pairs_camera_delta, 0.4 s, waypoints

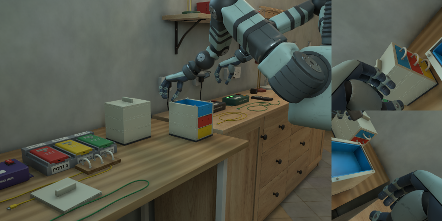R 247 -126 1300, -13 95 28, -93 -22 29, 19, tips 13 23 104, 18 55 105, 3 55 105, -10 55 102. L 14 -52 1181, -29 94 17, 86 34 -38, 19, tips 12 -23 104, 18 -56 106, 4 -55 105, -10 -56 102. Base. Camera 399, 0 -97 -23

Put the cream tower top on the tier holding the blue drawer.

R: position x=+0 y=-1 z=-3 rotation rx=+0.1 ry=+0.0 rz=+0.0 grip=+1 thumb thumb_x=+0 thumb_y=-1 thumb_z=+0 index index_x=+0 index_y=+0 index_z=+0 middle middle_x=+0 middle_y=+0 middle_z=-1 ring ring_x=+0 ring_y=+0 ring_z=+0 | L: position x=+0 y=+0 z=-2 rotation rx=+0.1 ry=+0.0 rz=+0.0 grip=+1 thumb thumb_x=+0 thumb_y=+0 thumb_z=+0 index index_x=+0 index_y=+0 index_z=+0 middle middle_x=+0 middle_y=+0 middle_z=+0 ring ring_x=+0 ring_y=+0 ring_z=+0 | base forward=+10 left=-12 turn_left=+2.3
